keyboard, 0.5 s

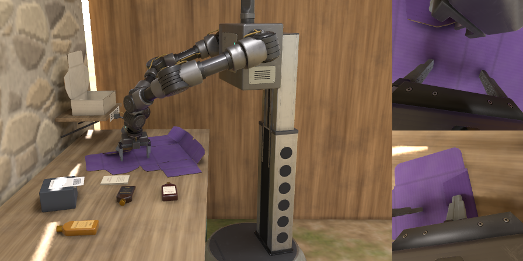R -383 589 1732, -53 83 -17, -30 1 95, 0. L -292 600 1647, -10 94 33, 95 0 30, 110. Base. Camera 617, -1 28 96, 100 2 0

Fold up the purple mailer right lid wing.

R> a1 r16 w6
